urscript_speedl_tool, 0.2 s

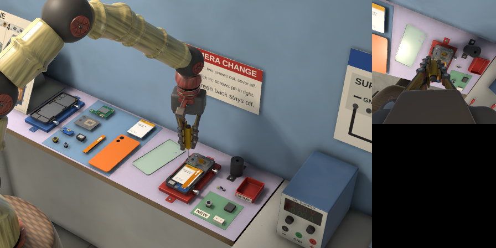R 9 1171 1387, 0 100 0, 97 0 -23, 15. Camera 1280, 0 62 78, 100 0 0

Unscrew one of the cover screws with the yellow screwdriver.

speedl(in_tool([-0.003, 0.005, -0.001, -0.02, -0.02, 2.20]), a=5)
rq_move(255)
